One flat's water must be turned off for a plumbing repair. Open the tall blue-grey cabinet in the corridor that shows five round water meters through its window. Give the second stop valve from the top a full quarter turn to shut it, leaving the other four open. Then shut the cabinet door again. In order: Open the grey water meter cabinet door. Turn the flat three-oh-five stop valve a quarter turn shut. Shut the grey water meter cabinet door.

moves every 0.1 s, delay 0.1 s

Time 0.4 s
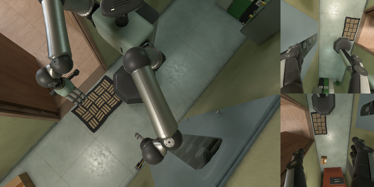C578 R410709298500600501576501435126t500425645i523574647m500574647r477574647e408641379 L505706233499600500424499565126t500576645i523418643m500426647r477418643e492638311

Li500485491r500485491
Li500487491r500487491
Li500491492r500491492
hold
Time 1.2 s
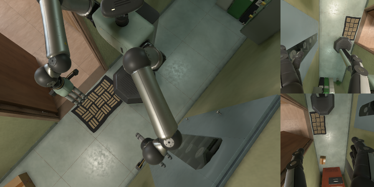C578 R408709297505600496578494438124t500428645i523570647m500570647r477570647e401642381 L507711233501600503425499567124t500572645i523397629m500430647r477397629e490639310

R479497488491492488500t500511500i500490500m500490500r500490500 L509547500506507494500t500489500m500510500e475523474
R480495486491492488500t500509499i500490499m500490499r500490499 L511552499507508494500t500490500m500510500e474529470
R483492485491492489500t500507499i500489499m500489499r500489499 L514554498508508494500t500492500m500511500e475532469
R486489488491492490500t500506500i500489500m500489500r500489500 L515554499507508493500t500494500m500511500e477534470
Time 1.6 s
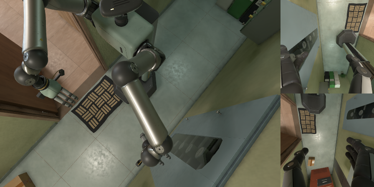C578 R399707290523596485582473450100t500439645i523557647m500557647r477557647e387646383 L511733233511599513434498575100t500561646i523397629m500443647r477397629e479650298

R487487490490492490500t500506500i500489500m500489500r500489500 L515554501507508493500t500494500m500511500
R488488491489492490500t500507500i500489500m500489500r500489500 L513552503507508494500t500494499m500511500
R488489491489492489500t500508500i500489500m500489500r500489500 L512551504507509494500t500493499m500511500
R491490490489492490500t500509500i500488500m500488500r500488500 L512552505506509493500t500492499m500512500
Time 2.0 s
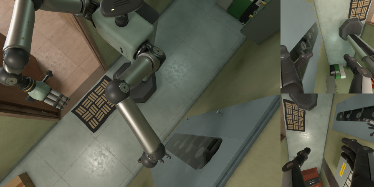C578 R395701285540588475582453466081t500445645i523544646m500544646r477544646e377652384 L518757233522595522443494582080t500554645i523398629m500456647r477398629e471667286

R496492488489492491500t500510500i500488500m500488500r500488500 L513552505506509493500t500491500m500512500
R498494491492494493500t500510500i500488500m500488500r500488500 L514553506507510494500t500491500m500511500
R500497497t500510500i500488500m500488500r500488500 L515552507507510494500t500491500m500505500
R502498501499500499500t500510500i500488500m500488500r500488500 L516552509506510494500t500491500m500504500
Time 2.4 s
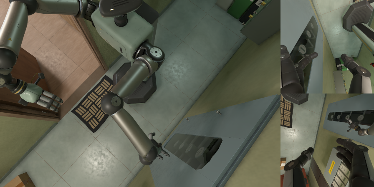C578 R393699280551581470579442478057t500456645i523530647m500530647r477530647e372656384 L524780235535589528455490589059t500545645i523398629m500468647r477398629e464688279

Rt500510500i500490500m500490500r500490500 L516552511506511494500t500491500
Rt500511500i500495500m500495500r500495500 L515551513506511494500t500490500
Rt500512500i500497500m500497500r500497500 L514550513506511494500t500496499m500507498e493547499
Rt500512499 L515550513506512494500t500487497i500503502m500523493r500503502e494546501
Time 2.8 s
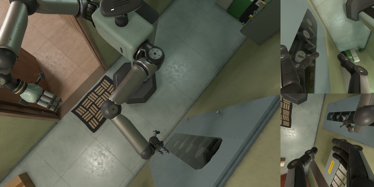C578 R394699280551581470579442478037t500467645i523521647m500521647r477521647e371657384 L531803240547583530468484594047t500536645i523398629m500471647r477398629e460710277

Rt500503499 L516551514506512494500t500498500i500500499m500499500r500500499e496547504
Rt500509497i500494498m500494498r500494498 L517550516506512494500t500497500i500499499m500498501r500499499
Rt500502500i500499500m500499500r500499500 L518549516505512495500t500501501m500488503
Rt500504500 L520549517505513495500
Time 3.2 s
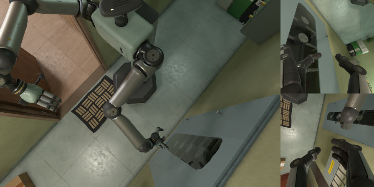C578 R394699280551581470579442478025t500475644i523518646m500518646r477518646e371656384 L539826246559575528484477596040t500532644i523400632m500474646r477400632e459731280

Rt500503501i500502501m500502501r500502501 L521548517505513494500i500496496r500496496
Rt500503500i500499500m500499500r500499500 L522548518505513494500i500497497r500497497
Rt500512496i500494498m500494498r500494498 L523548519505514495500m500499500e507546518
Rt500501500i500501500m500501500r500501500 L524545518504514495500e508543520
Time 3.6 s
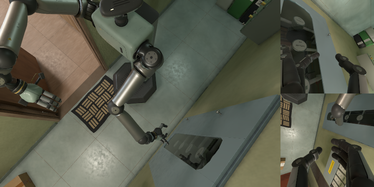C578 R394699280551581470579442478021t500479644i523518646m500518646r477518646e371657384 L549847253571568521501469595043t500532645i523400631m500471646r477400631e461752287

L525545519504515495500e511544523
L527544520504515494500
L529543522504515494500
L531541522503516495500
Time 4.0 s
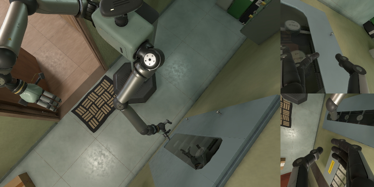C578 R394699280551581470579442478023t500479644i523520646m500520646r477520646e371657384 L561866261580560509518462591044t500532645i523400631m500470646r477400631e467771298

L533539522503517495500
L534538524503518496500e524537535
L535536525502518496500e527534537
L536532524502518496500e531531539
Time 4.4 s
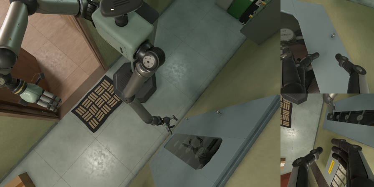C578 R394699280551581470579442478024t500478644i523520646m500520646r477520646e371657384 L576883270584554491537456582044t500532645i523400631m500470646r477400631e478788313

R500499502 L536529525502519496500e535528540
L534525524501518497500e536523537
L530520521501516498500e535518532
L521513514500511499500e525511522
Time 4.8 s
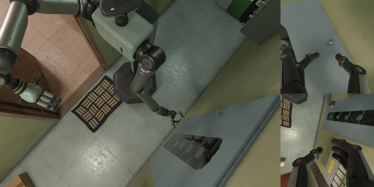C578 R394699280551581470579442478024t500478644i523520646m500520646r477520646e371657384 L591894279582550471554451568044t500532645i523400631m500470646r477400631e493798329

L509506507500505500500
hold
hold
hold
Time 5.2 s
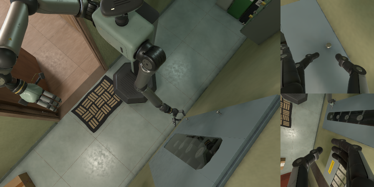C578 R394699280551581470579442478024t500478644i523520646m500520646r477520646e371657383 L593896281580550468557451566044t500532645i523400631m500470646r477400631e496799332

hold
hold
R501498504 L501498501
R501498504
